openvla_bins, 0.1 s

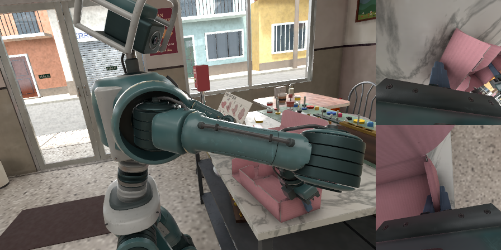R 381 260 702, 49 79 38, 30 26 -92, 9. L 251 180 998, 25 93 -25, 37 -33 -87, 0. Base. Camera 530, -11 -95 -30

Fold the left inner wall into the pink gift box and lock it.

128 128 128 128 128 128 0 128 122 122 121 129 125 0 128 128 128
